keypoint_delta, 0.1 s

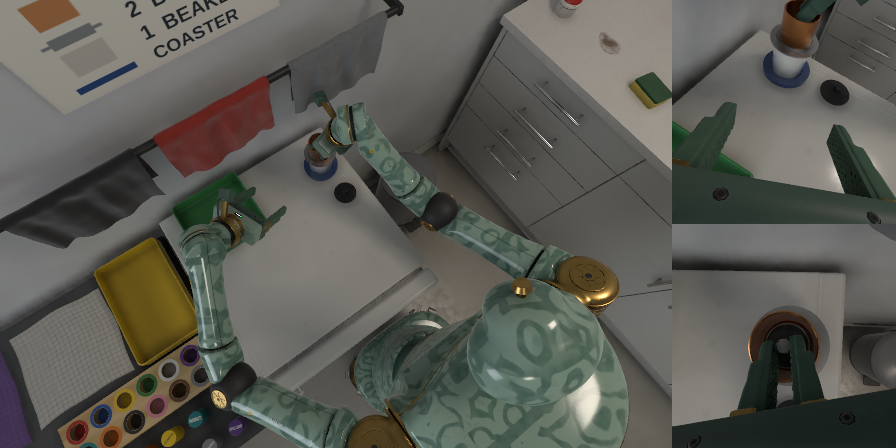R -35 810 479, -36 88 30, 64 0 76, 12. L -162 786 308, 45 57 69, 84 -1 -54, 80. Base. Camera 1795, 0 95 31, 100 0 0

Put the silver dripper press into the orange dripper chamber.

R499503500504500504498500498 L500500500
